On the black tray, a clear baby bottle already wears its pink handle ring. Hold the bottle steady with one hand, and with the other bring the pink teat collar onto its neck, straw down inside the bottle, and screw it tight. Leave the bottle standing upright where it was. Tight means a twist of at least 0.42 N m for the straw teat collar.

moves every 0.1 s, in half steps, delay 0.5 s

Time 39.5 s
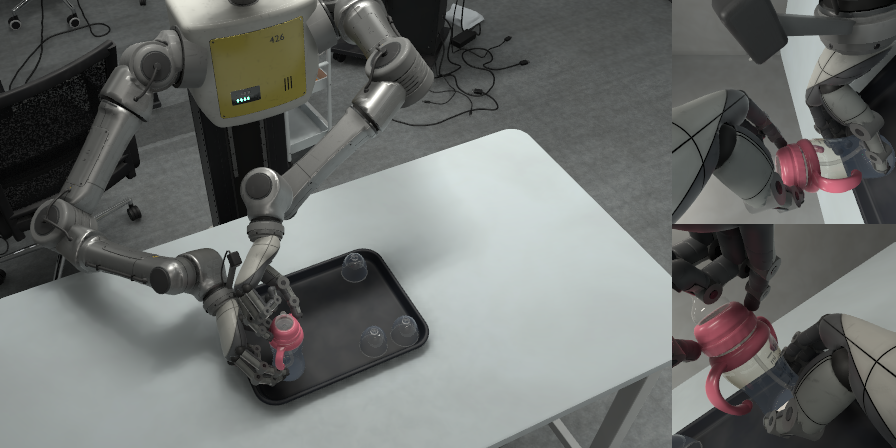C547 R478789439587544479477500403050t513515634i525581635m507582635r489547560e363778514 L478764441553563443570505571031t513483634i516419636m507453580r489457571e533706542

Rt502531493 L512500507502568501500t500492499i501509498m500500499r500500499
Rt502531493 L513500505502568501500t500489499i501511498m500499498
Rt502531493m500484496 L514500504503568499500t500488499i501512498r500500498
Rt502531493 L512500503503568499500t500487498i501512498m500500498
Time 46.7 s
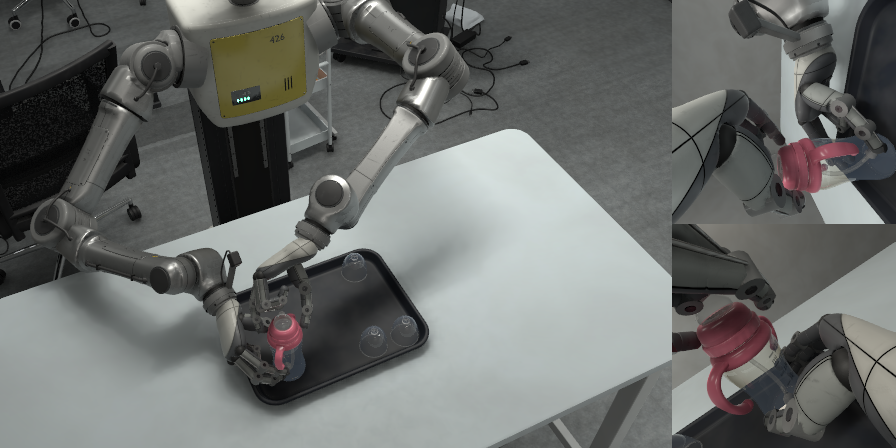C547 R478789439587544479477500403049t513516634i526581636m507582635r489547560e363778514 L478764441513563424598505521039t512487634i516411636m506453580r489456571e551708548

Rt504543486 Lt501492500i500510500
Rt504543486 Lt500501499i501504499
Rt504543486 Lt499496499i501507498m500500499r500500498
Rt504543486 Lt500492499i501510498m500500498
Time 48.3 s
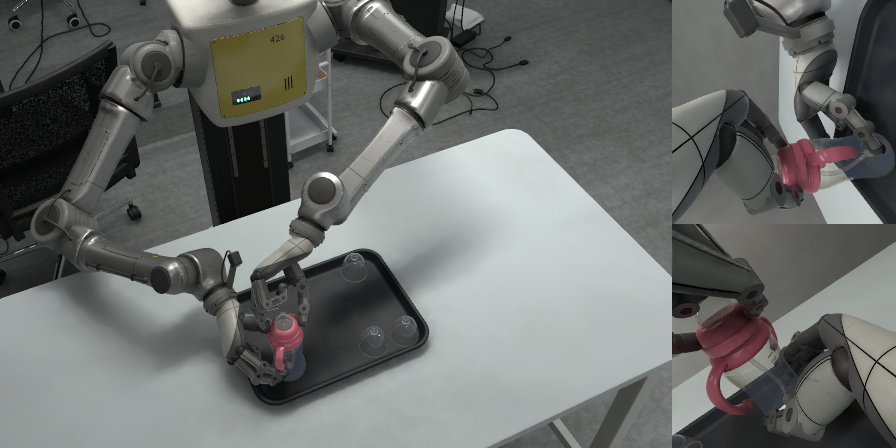C547 R478789439587544479477500403049t513516634i526581636m507582635r489547560e363778514 L479765441512563423598502518028t513481634i516421636m507453576r489456568e551708548

Rt504543487i497479495 L506500502503534499500t501483497i503517496
Rt504543487 L506500502500534500500t500483497i503519496
Rt504544487 L506500502500530500500t500482497i503521495m500500499r500500499
Rt504544486 L504500502503524499500t500481497i503522495
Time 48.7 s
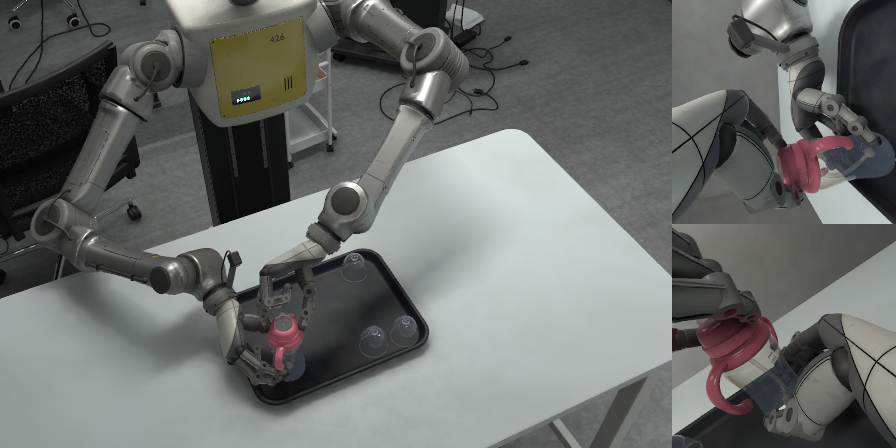C547 R478789439587544479477500403049t513516634i526581636m507582635r489547560e363778514 L479765441493563423600502492028t513481634i516422635m507453575r489456567e550704548

Rt504544486 L501500503503514499500t501480496i504523494
Rt504544486 L500500504500506500500t500478496i504524494m500500499r500500499
Rt504544486 Lt500477495i504526493
Rt504544486 Lt500477495
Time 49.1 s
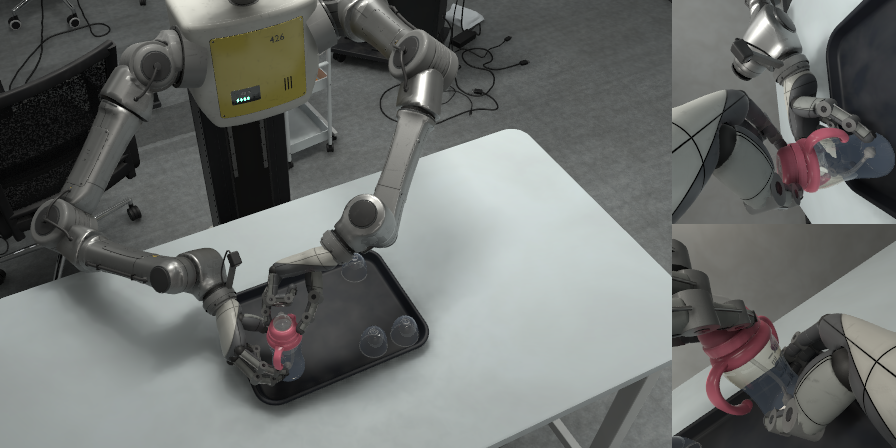C547 R477789438587544479476500403049t513516634i526581636m507582635r489547560e363779514 L479765441474563427595502468027t514480633i516421636m507453574r489455566e544704546

Rt504544486 Lt501475495i505528492m500499499
Rt504544486 L499500502500508500500t501474494i505529491r500499499
Rt504544486 L501500503500516500500t501473494i505530491
Rt504544486 L502500501500520500500t501472493i505530490m500500499
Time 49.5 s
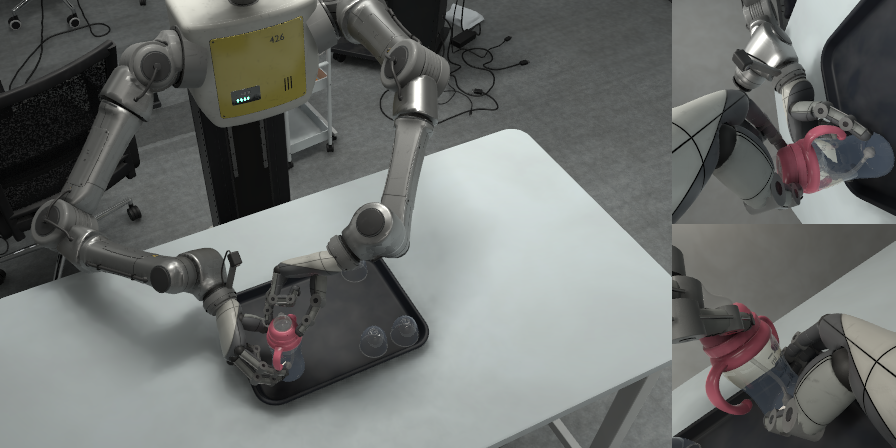C547 R477789438587544478476500403049t513516634i525581636m507582635r489547560e363779514 L480765441467564431591501458026t514479633i515421636m507453573r489455565e541707544

Rt504544486 L504502502500520500500t501471493i505531490r500500499
Rt504544486 L501502503500516500500t501471492i505532489m500500499e468562482
Rt504544486 L501502503500512500500t501470492i505533489
Rt504544486m500478493 L501502503500508500500t501469491i506534488m500500499r500500499
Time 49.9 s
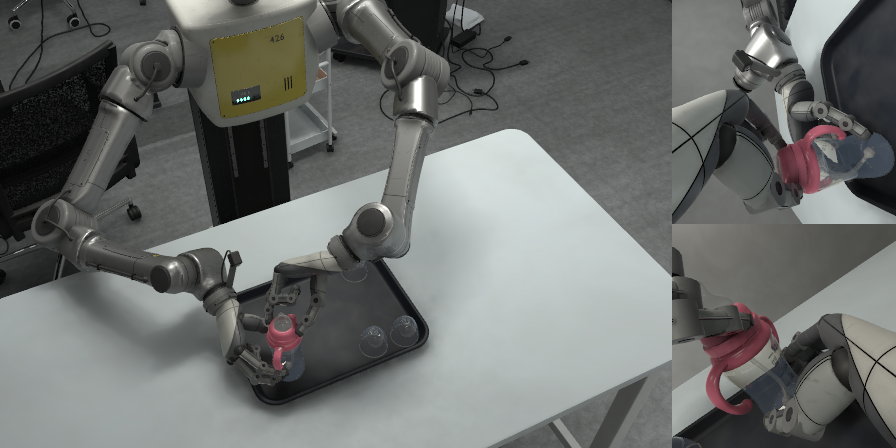C547 R477789438587544478476500403049t513516634i525581636m507582635r489547560e363779514 L480765441466564431590501457026t514479634i516422636m507452572r489455564e540708544

Rt503544486 Lt501469491i506535487
Rt503544486 L500502506t501468490i505537486m500500499
Rt503544486 Lt501467490
Rt503543486 Lt501466489i507538485r500499499
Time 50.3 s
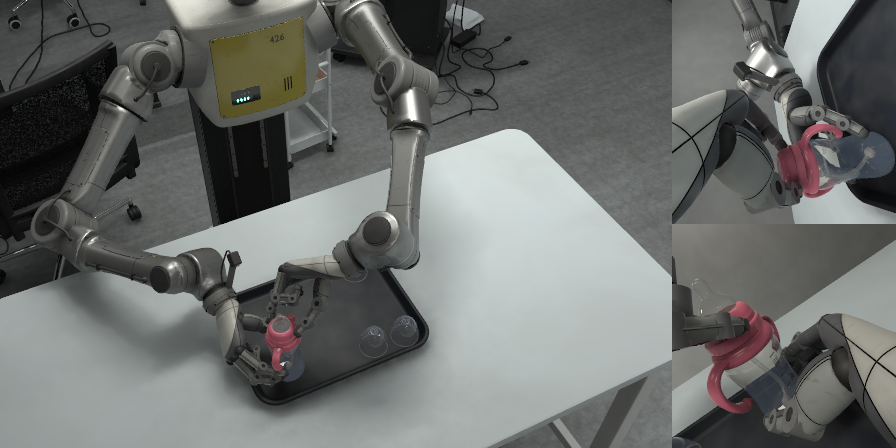C547 R477789438587544478476501403049t513516634i525581636m506582635r489547560e363779514 L480764441458564436584501446025t514478633i515422635m507452571r489455563e536715541

Rt503544486 L500498504500500500500t501465489i507539485m500500499
Rt503544486 Lt501464488i507540484
Rt503543486 Lt501463488i507541483m500499499
Rt503543486 Lt501462487i507542482r500500499
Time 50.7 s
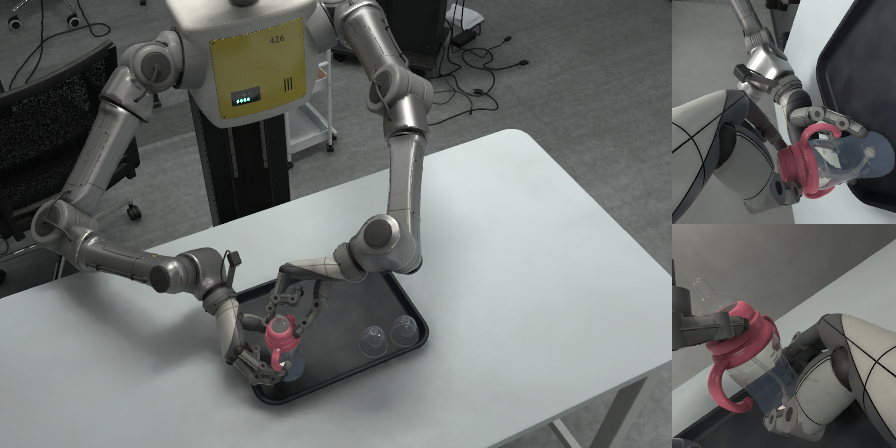C547 R477789438587544478476501403049t513516634i525581636m507582635r489547560e363779514 L480764441456564437582501443024t514478633i515422635m507452570r489455562e534718541

Rt503543486 Lt501462487
Rt503543486 Lt501462487m500500499
Rt503543486 L500498506500500500500t502462487i507543482
Rt503543486 Lt501462487
